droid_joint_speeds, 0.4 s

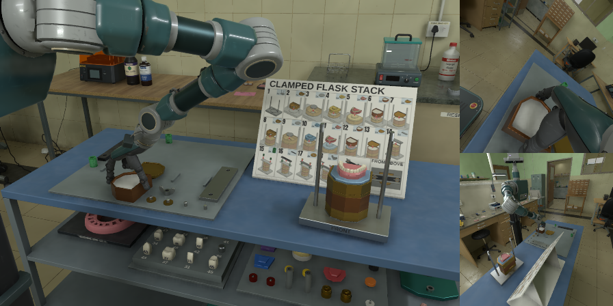R joints 74 43 -122 113 61 -20 -6, 349 -20 889, 0 1 -100, 7 100 1, 96, tips 15 -11 123, 24 105 124, 6 105 126, -10 40 66, -21 39 59. Torso joints 848. Base. Camera -450 -585 1397, 86 29 -41, 31 -95 -2

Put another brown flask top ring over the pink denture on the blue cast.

[-0.02, -0.01, 0.00, -0.03, -0.01, 0.02, -0.01, 0.00, 0.000, 0.000, 0.000, 0.000, 0.000, 0.000, 0.000, 0.000, 0.000, 0.000, 0.000, 0.000, 0.000, 0.000, 0.000, 0.000, 0.000, 0.000, 0.000]
